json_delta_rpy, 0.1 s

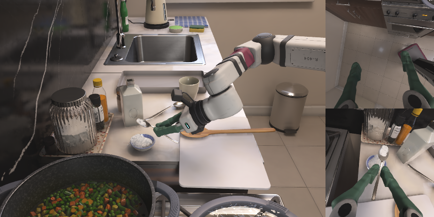R 392 -611 70, 42 -73 -54, -87 -50 0, 5. L 291 286 330, 41 0 -91, -29 -95 -13, 100. Camera 857 -92 542, -58 -64 -50, -73 68 -1

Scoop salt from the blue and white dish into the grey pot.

{"right": {"grip": 0.00}}
